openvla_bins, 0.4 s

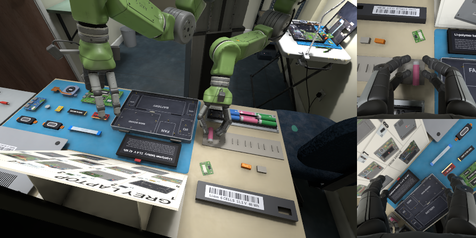R -211 -59 453, -17 78 60, -55 -58 60, 126, tips 18 -74 147, 18 74 147, -18 74 147, -18 -74 147. L 117 39 570, -10 97 23, -99 -13 10, 23, tips 18 20 147, 18 -20 146, -18 -20 147, -18 20 147. Base. Camera 1337, 1 -64 -76

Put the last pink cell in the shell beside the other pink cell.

128 128 128 128 128 128 255 128 128 128 128 128 128 128 128 128 128 128 128 128 141 142 128 128 128 48 128 128 128 128 128 128 128 128 128 128 128 128 128 128 128
